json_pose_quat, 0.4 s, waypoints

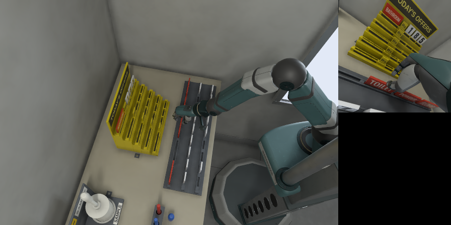R 337 484 79, 0 13 -99, 60 80 10, 10, tips 15 29 124, 15 65 125, 6 44 74. Base. Camera -200 691 1245, 45 -13 -88, -22 -98 3
{"arm": {"position": [0.337, 0.484, 0.079], "rotation": [0.020, -0.314, -0.947, -0.061], "gripper": 0.010, "thumb": [0.015, 0.029, 0.124], "index": [0.015, 0.065, 0.125], "middle": [0.006, 0.044, 0.074]}, "base": [0.000, 0.000, 0.000]}

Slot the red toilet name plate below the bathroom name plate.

{"arm": {"position": [0.331, 0.479, 0.069], "rotation": [0.027, -0.317, -0.947, -0.051], "gripper": 0.009, "index": [0.015, 0.064, 0.125]}}
